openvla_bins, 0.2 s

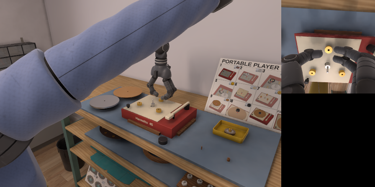R 105 19 1020, 2 92 38, 75 24 -62, 29, tips 0 -27 159, 15 25 161, -15 25 160. Base. Camera 506, -3 -92 -39

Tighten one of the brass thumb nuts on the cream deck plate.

127 112 122 128 128 128 48 128 128 128 128 128 128 128 128 128 128 128 128
